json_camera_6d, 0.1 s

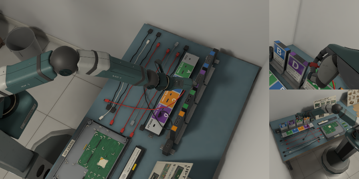R 236 -22 1381, 33 9 94, 93 12 -34, 2, tips 17 34 106, 18 58 108, 7 45 63. Base. Camera 1431, -7 -44 -89
{"arm": {"position": [0.236, -0.022, 1.381], "rotation": [0.147, -0.988, 0.047, 0.931, 0.123, -0.343], "gripper": 0.002, "thumb": [0.017, 0.034, 0.106], "index": [0.018, 0.058, 0.108], "middle": [0.007, 0.045, 0.063]}, "base": [0.000, 0.000, 0.000]}

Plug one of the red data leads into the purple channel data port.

{"arm": {"position": [0.227, -0.021, 1.377], "rotation": [0.053, -0.983, 0.179, 0.946, -0.008, -0.324], "gripper": 0.000, "thumb": [0.018, 0.039, 0.104], "index": [0.019, 0.053, 0.106], "middle": [0.007, 0.045, 0.063]}, "base": [0.000, 0.000, 0.000]}
